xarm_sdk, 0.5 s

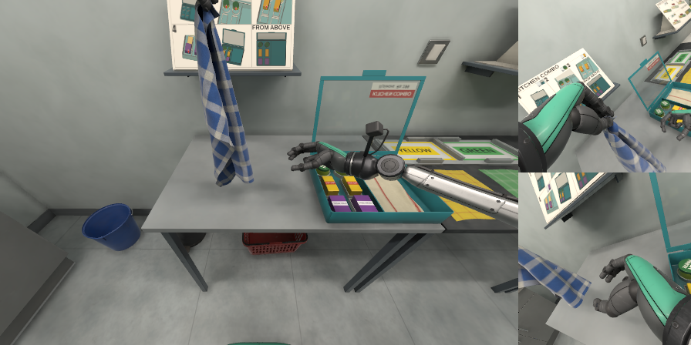R 545 -100 190, -1 93 -37, 100 1 0, 41, tips 15 19 124, 24 75 125, 6 75 126, -10 40 66, -21 39 60. L 561 86 523, 18 -37 -91, -84 43 -34, 0, tips 15 -35 126, 24 -47 125, 5 -48 126, -10 -43 56, -22 -42 51. Base. Head 0 33. Camera 151 0 490, 75 0 -66, 0 -100 0
right.set_servo_cartesian([545.3, -99.6, 190.5, -179.6, -68.1, 90.0])
right.set_gripper_position(359)
right.move_thumb(14.6, 19.1, 124.4)
right.move_index(23.7, 74.6, 125.3)
right.move_middle(6.4, 74.7, 125.8)
right.move_ring(-9.5, 40.4, 65.7)
right.move_little(-21.3, 39.4, 59.9)
left.set_servo_cartesian([561.1, 86.4, 523.2, -159.4, -13.2, -122.0])
left.set_gripper_position(0)
left.move_thumb(14.9, -35.3, 125.7)
left.move_index(23.7, -47.1, 124.6)
left.move_middle(4.6, -48.3, 126.4)
left.move_ring(-10.0, -42.9, 55.9)
left.move_little(-21.9, -41.6, 50.8)
base.move(0.0, 0.0, 0.0)
head.move(0.1, 32.9)

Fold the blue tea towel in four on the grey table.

right.set_servo_cartesian([545.4, -99.6, 190.4, -179.6, -68.1, 90.0])
right.move_thumb(14.7, 18.9, 124.4)
right.move_index(23.6, 74.5, 126.0)
right.move_ring(-9.6, 40.3, 65.7)
right.move_little(-21.1, 39.4, 60.0)
left.set_servo_cartesian([557.2, 84.8, 545.8, -157.6, -13.6, -124.5])
left.move_thumb(17.7, -63.4, 114.5)
left.move_index(20.9, -40.6, 121.3)
left.move_middle(5.0, -36.1, 119.5)
left.move_ring(-9.9, -42.5, 55.9)
left.move_little(-21.4, -41.4, 51.0)
